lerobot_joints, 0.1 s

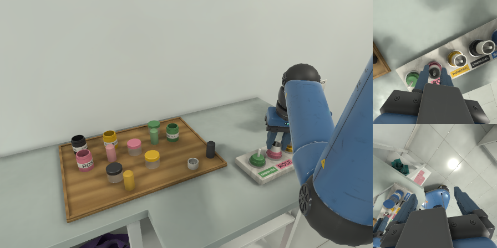R joints 0 38 77 0 -115 10, 637 -213 206, 0 0 -100, -17 -99 0, 94. L joints -6 2 104 -1 -92 3, 499 174 67, 25 -1 -97, -4 -100 -1, 30. Torso joints 764. Base. Camera -103 397 475, 86 6 -51, 8 -100 1
{"right_j1.pos": -0.2, "right_j2.pos": 38.2, "right_j3.pos": 77.1, "right_j4.pos": 0.0, "right_j5.pos": -115.2, "right_j6.pos": 10.0, "right_grip.pos": 100, "left_j1.pos": -6.3, "left_j2.pos": 2.2, "left_j3.pos": 104.4, "left_j4.pos": -1.2, "left_j5.pos": -92.1, "left_j6.pos": 3.5, "left_grip.pos": 32, "t1.pos": 764.4, "forward.pos": 0.0, "left.pos": 0.0, "turn_left.pos": 0.0}

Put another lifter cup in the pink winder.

{"right_j1.pos": -0.3, "right_j2.pos": 38.2, "right_j3.pos": 77.1, "right_j4.pos": 0.0, "right_j5.pos": -115.2, "right_j6.pos": 10.0, "right_grip.pos": 100, "left_j1.pos": -6.2, "left_j2.pos": 2.2, "left_j3.pos": 104.3, "left_j4.pos": -1.2, "left_j5.pos": -92.0, "left_j6.pos": 3.5, "left_grip.pos": 45, "t1.pos": 764.3, "forward.pos": 0.0, "left.pos": 0.0, "turn_left.pos": 0.0}
